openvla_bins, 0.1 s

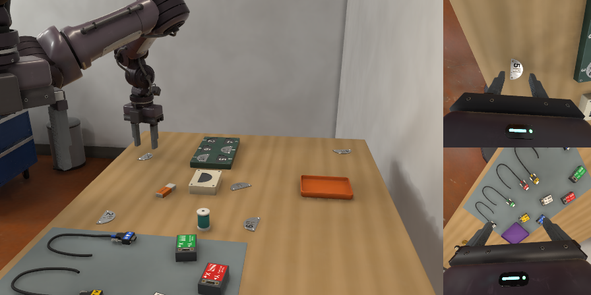R -235 28 458, 1 93 36, 75 -25 61, 110. L -231 -13 1260, 2 93 36, 91 14 -40, 52. Base. Camera 487, -2 -93 -36

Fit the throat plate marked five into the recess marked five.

128 128 128 128 128 128 255 128 129 128 128 128 128 120 128 128 128
